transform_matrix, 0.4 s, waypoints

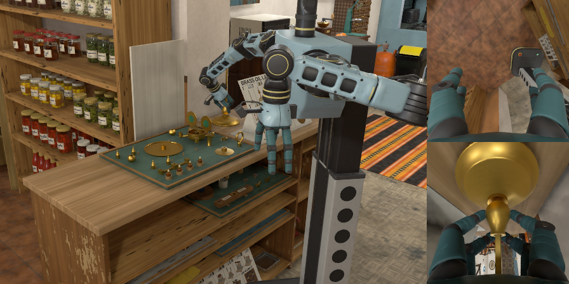R 135 -776 77, -53 -29 -80, 47 -88 1, 33, tips 19 -24 130, 19 25 130, -19 6 125, -19 -6 125. L 263 427 336, 0 0 -100, 0 -100 0, 112, tips 19 66 131, 19 -66 131, -19 -66 131, -19 66 131. Base. Camera 552 1350 751, -15 -92 -37, -99 16 1
right matrix: 0.710 0.467 -0.528 0.135 0.367 -0.884 -0.289 -0.776 -0.602 0.012 -0.799 0.077; gripper: 0.033; thumb: 0.019 -0.024 0.130; index: 0.019 0.025 0.130; middle: -0.019 0.006 0.125; ring: -0.019 -0.006 0.125
left matrix: 1.000 0.000 -0.002 0.263 0.000 -1.000 0.001 0.427 -0.002 -0.001 -1.000 0.336; gripper: 0.112; thumb: 0.019 0.066 0.131; index: 0.019 -0.066 0.131; middle: -0.019 -0.066 0.131; ring: -0.019 0.066 0.131
base: 0.000 0.000 0.000

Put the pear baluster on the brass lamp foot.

right matrix: 0.711 0.469 -0.524 0.136 0.368 -0.883 -0.291 -0.775 -0.599 0.014 -0.801 0.073; gripper: 0.019; thumb: 0.019 -0.010 0.126; index: 0.021 -0.001 0.120; middle: -0.019 0.001 0.123; ring: -0.019 -0.002 0.123
left matrix: 1.000 0.000 -0.001 0.263 0.000 -1.000 0.000 0.428 -0.001 0.000 -1.000 0.336
